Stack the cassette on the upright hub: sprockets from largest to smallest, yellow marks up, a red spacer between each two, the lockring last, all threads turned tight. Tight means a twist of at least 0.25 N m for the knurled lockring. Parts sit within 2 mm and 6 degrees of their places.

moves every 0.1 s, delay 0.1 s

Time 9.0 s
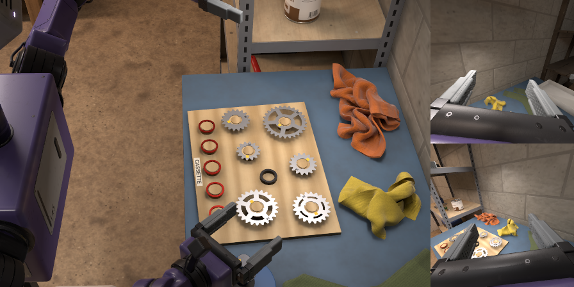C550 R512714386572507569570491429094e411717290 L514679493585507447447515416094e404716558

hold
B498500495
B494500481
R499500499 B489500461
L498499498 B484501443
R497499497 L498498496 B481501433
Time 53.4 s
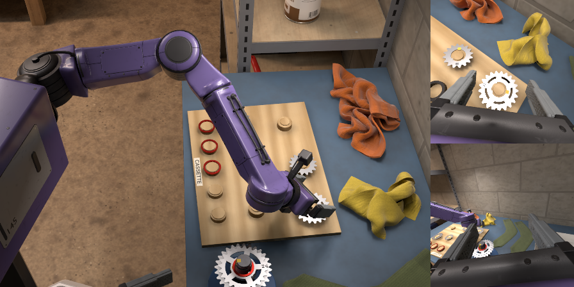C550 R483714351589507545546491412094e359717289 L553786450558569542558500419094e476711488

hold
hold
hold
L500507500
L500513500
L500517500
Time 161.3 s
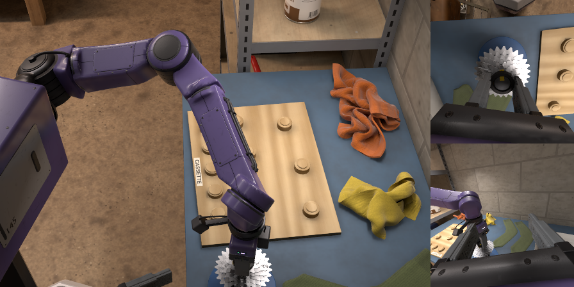C550 R483714351589507545546491412094e359717289 L509771399500600500527500596042e474699474

hold
hold
hold
hold
L500500500500500500511
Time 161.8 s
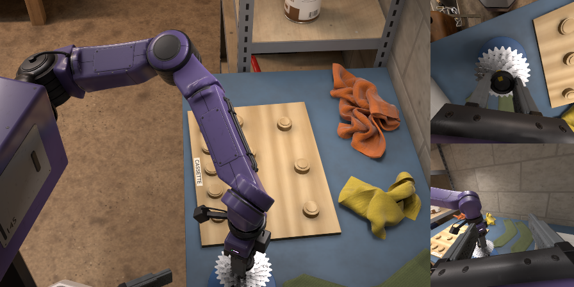C550 R483714351589507545546491412094e359717289 L509771399500600499544500590042e474699474

hold
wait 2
L500500500500497500500
L500500500500478500500
L500500500500457500500
L500500500500439500500
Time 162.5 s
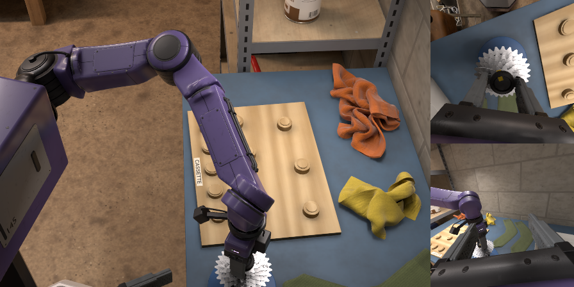C550 R483714351589507545546491412094e359717289 L509771399500600500540500592053e474699474

L500500500500431500500
L500500500500427500500
L500500501500426500500
L500500501500426500500
L500500501500426500500
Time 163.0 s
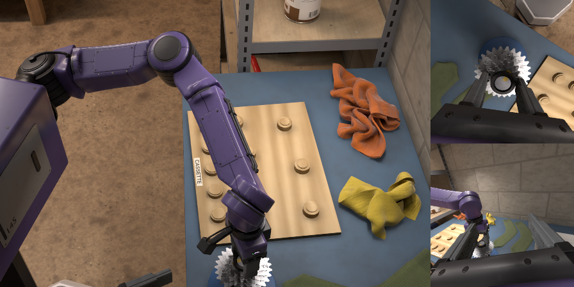C550 R483714351589507545546491412094e359717289 L509771399500600500456500590053e474700474

L500500500500426500500
L500500500500426499500
L500500500500426499500
L499500500500426499500
L499500500500426500500
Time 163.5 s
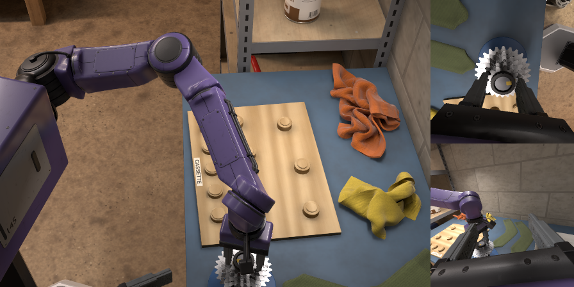C550 R483714351589507545546491412094e359717289 L509771399500600501403500523053e475701474

L499500500500426500500
L500500500500426500500
L500500500500426499500
L500500500500426499500
L500500500500426499500
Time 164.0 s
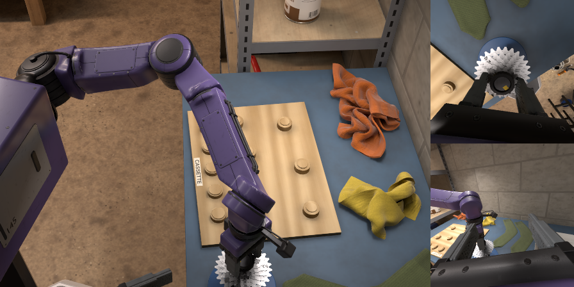C550 R483714351589507545546491412094e359717289 L509771399500600501434500425053e475702474

L500500501500426500500
L500500501500426500500
L500500501500426500500
L500500500500426500500
L500500500500426500500
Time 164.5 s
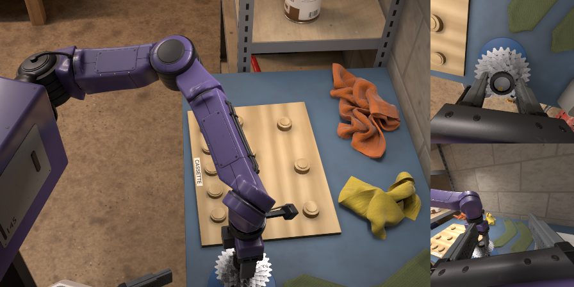C550 R483714351589507545546491412094e359717289 L509771400499600501526501403053e475703475

L500500500500426500500
L500500500500426500500
L499500500500430500500
L499499500500448500500
hold
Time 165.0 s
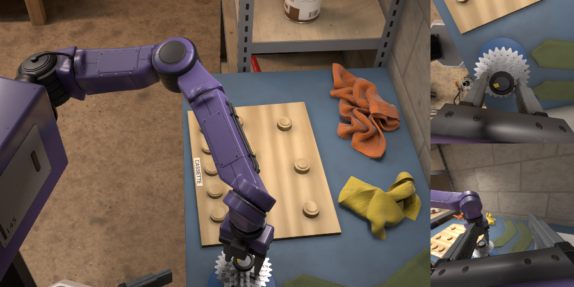C550 R483714351589507545546491412094e359717289 L509771399499600500595501468053e476705476

L500500500
L500500500500496500460
L500500500500499500460
L500500500500500500460
L500500500500500499490
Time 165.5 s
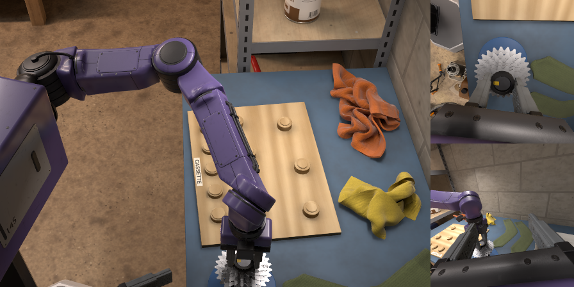C550 R483714351589507545546491412094e359717289 L509771399499600500600501494042e476706476

L500500500500504499490
L500500500500522500490
L500500500500543500500
L500500500500560500500
L500500500500569500500
L500500500500572500500
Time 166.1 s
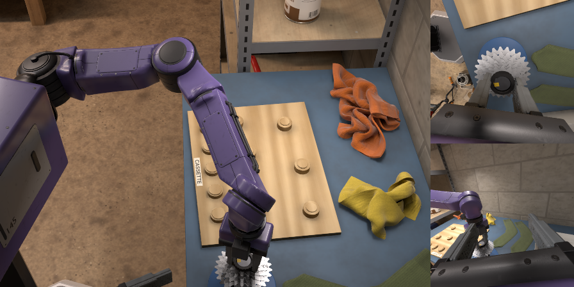C550 R483714351589507545546491412094e359717289 L509771399499600500592501462042e476705475

L500500500500573500500
L500500500500573500500
L500500500500573500500
L500500500500573500500
L500500500500573500500
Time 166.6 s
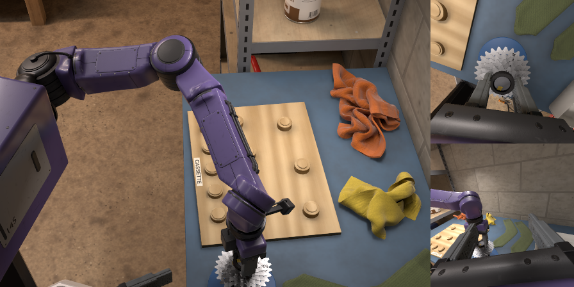C550 R483714351589507545546491412094e359717289 L509771399500600500522500402042e475703475

L500500500500573500500
L500500500500574500500
L500500500500574500500
L500500500500574500500
L500500500500573500500
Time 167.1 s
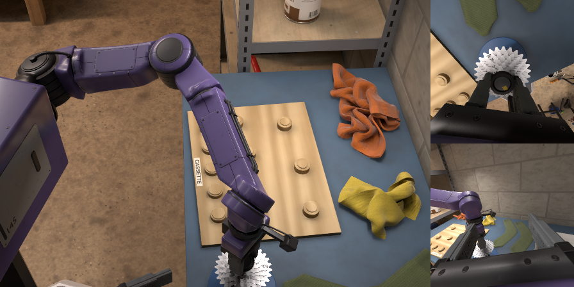C550 R483714351589507545546491412094e359717289 L509771399500600500439500421042e475702474

L500500500500573500500
L500500500500573500500
L500500500500574500500
L500501500500574500500
L500501500500572500500
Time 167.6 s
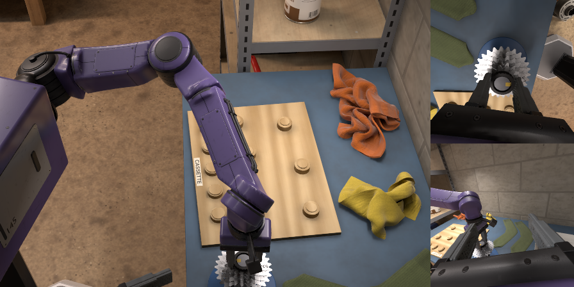C550 R483714351589507545546491412094e359717289 L509771399500600500401500515042e475701474

L500500500500562500500
L500500500500551500500
L500500500500543500500
L500500500500538500500
L500500500500537500500
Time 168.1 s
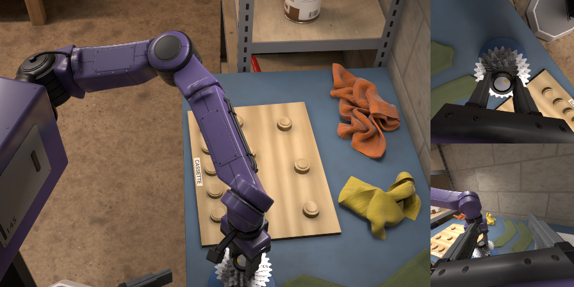C550 R483714351589507545546491412094e359717289 L509771399500600500442501581042e474700474

L500500500500536500500
L500500500500536500500
L500500500500534500500
L500500500500526500500
hold
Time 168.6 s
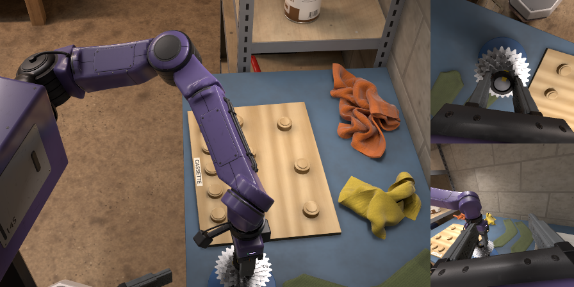C550 R483714351589507545546491412094e359717289 L509771399500600499485501599042e474700474

hold
L500500500
hold
hold
L500501500500501500518
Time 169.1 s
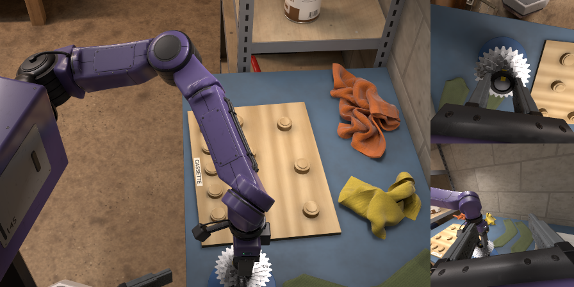C550 R483714351589507545546491412094e359717289 L509771399500600499498501600042e474700474

L500501500500500500500
L500494500
L500485500
L499471500
L497459502
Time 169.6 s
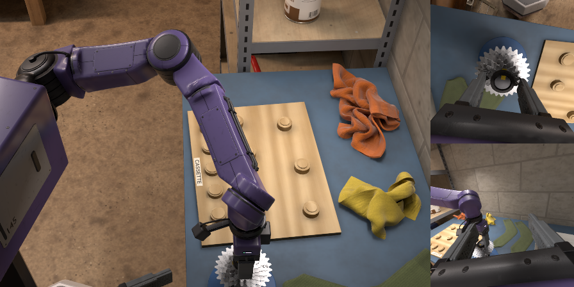C550 R483714351589507545546491412094e359717289 L509769399500600499498501600060e474699474

L490450508
L482446514
L475451520
L471460522
L474471521
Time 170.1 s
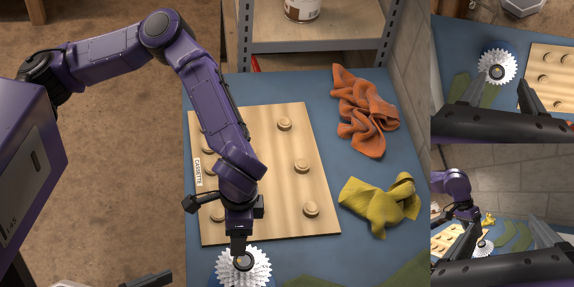C550 R483714351589507545546491412094e359717289 L504751403501600499498501600060e471690479

L479480517
L487489511
hold
L497498502
hold
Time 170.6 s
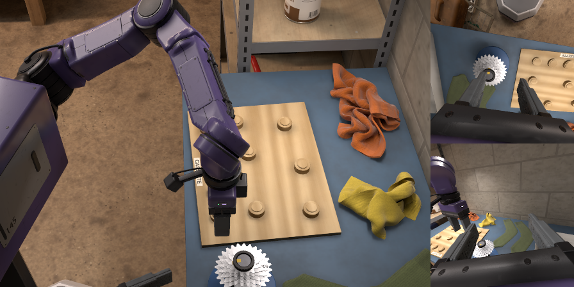C550 R483714351589507545546491412094e359717289 L497744408500600499498501600060e468685487

hold
hold
hold
hold
hold
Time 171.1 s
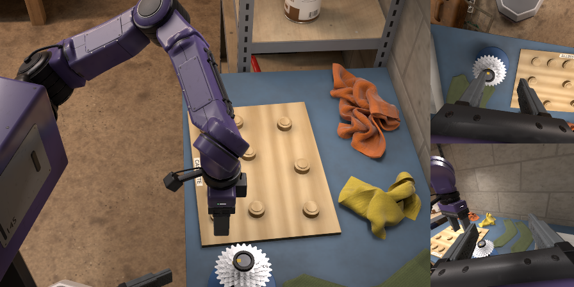C550 R483714351589507545546491412094e359717289 L497744409500600499498501600060e468685487

hold
hold
hold
hold
hold
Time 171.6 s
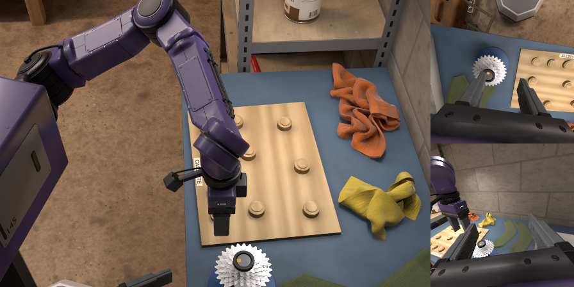C550 R483714351589507545546491412094e359717289 L497744409500600499498501600060e468685487

done
